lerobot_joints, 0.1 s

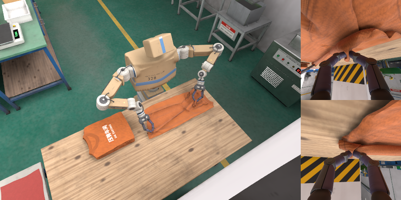R joints 97 58 -110 134 -43 -50 44, 452 -253 847, 72 16 -67, -22 98 0, 0, tips 0 -4 146, 0 12 147. L joints 106 70 -111 139 -43 -23 22, 394 237 867, 52 -40 -75, 60 80 0, 1, tips 0 1 144, 0 -16 145. Torso joints 403. Base. Camera 966 -543 2178, -49 26 -83, 46 89 1
{"right_j1.pos": 96.7, "right_j2.pos": 57.6, "right_j3.pos": -110.4, "right_j4.pos": 133.8, "right_j5.pos": -43.0, "right_j6.pos": -49.9, "right_j7.pos": 43.8, "right_grip.pos": 0, "right_thumb_x.pos": 0.0, "right_thumb_y.pos": -4.5, "right_thumb_z.pos": 145.8, "right_index_x.pos": 0.0, "right_index_y.pos": 11.7, "right_index_z.pos": 147.0, "left_j1.pos": 106.0, "left_j2.pos": 69.6, "left_j3.pos": -110.7, "left_j4.pos": 138.8, "left_j5.pos": -43.2, "left_j6.pos": -22.7, "left_j7.pos": 22.0, "left_grip.pos": 0, "left_thumb_x.pos": 0.0, "left_thumb_y.pos": 1.0, "left_thumb_z.pos": 144.2, "left_index_x.pos": 0.0, "left_index_y.pos": -16.2, "left_index_z.pos": 144.6, "t1.pos": 402.7, "forward.pos": 0.0, "left.pos": 0.0, "turn_left.pos": 0.0}

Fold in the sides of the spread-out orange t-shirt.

{"right_j1.pos": 97.0, "right_j2.pos": 58.6, "right_j3.pos": -110.3, "right_j4.pos": 134.6, "right_j5.pos": -43.1, "right_j6.pos": -48.6, "right_j7.pos": 42.9, "right_grip.pos": 0, "right_thumb_x.pos": 0.0, "right_thumb_y.pos": 27.2, "right_thumb_z.pos": 122.2, "right_index_x.pos": 0.0, "right_index_y.pos": -37.2, "right_index_z.pos": 109.9, "left_j1.pos": 105.5, "left_j2.pos": 70.7, "left_j3.pos": -110.6, "left_j4.pos": 138.5, "left_j5.pos": -42.9, "left_j6.pos": -20.0, "left_j7.pos": 18.4, "left_grip.pos": 0, "left_thumb_x.pos": 0.0, "left_thumb_y.pos": -27.5, "left_thumb_z.pos": 123.1, "left_index_x.pos": 0.0, "left_index_y.pos": 26.6, "left_index_z.pos": 116.4, "t1.pos": 402.7, "forward.pos": 0.1, "left.pos": 0.0, "turn_left.pos": 0.0}
